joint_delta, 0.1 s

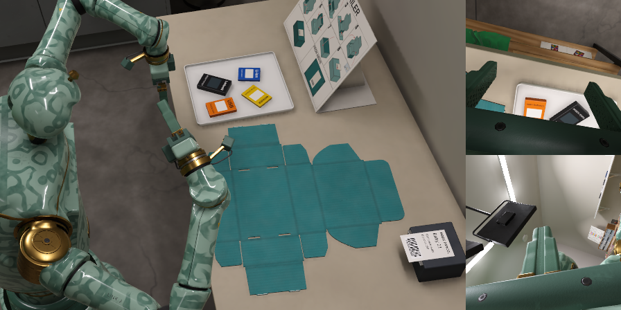R joints 84 41 -44 113 -13 46 -7, 409 -56 465, -31 83 46, 15 52 -84, 0. L joints 136 70 -110 125 142 -113 90, 419 314 143, 0 0 -100, 0 100 0, 110. Torso joints 213. Base. Camera 387 -1004 1483, 11 61 -79, 98 -20 -2

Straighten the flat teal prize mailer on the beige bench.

R482526515505645333661500 B500500500
